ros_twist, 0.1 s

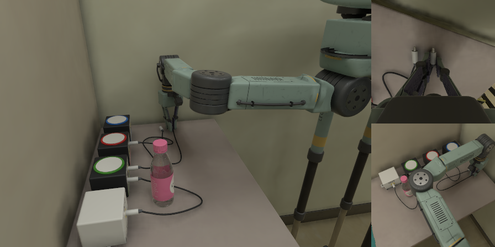R 607 -385 18, 0 0 -100, -98 -20 0, 11. Base. Camera 792 509 464, -24 -87 -43, -96 27 -1

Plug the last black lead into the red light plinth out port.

twist: {linear: {x: -0.001, y: 0.000, z: 0.037}, angular: {x: 0.00, y: 0.00, z: 0.00}}
gripper: {position: 0.000}
cmd_vel: {linear: {x: 0.000, y: 0.000}, angular: {z: 0.00}}
